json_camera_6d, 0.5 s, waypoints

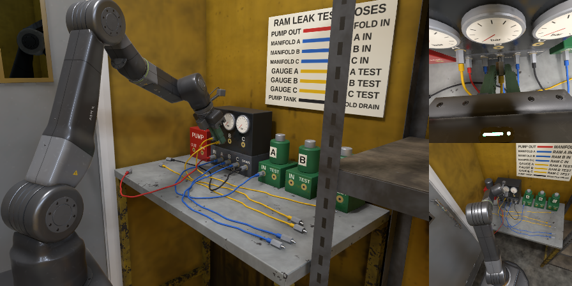R 20 -14 1141, 40 75 52, 63 18 -75, 14. Base. Camera 376, 0 -97 -23
{"arm": {"position": [0.020, -0.014, 1.141], "rotation": [0.659, -0.632, 0.407, 0.634, 0.176, -0.753], "gripper": 0.014}, "base": [0.000, 0.000, 0.000]}

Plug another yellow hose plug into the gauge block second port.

{"arm": {"position": [0.023, -0.014, 1.144], "rotation": [0.664, -0.628, 0.406, 0.630, 0.178, -0.756], "gripper": 0.000}, "base": [0.000, 0.000, 0.000]}
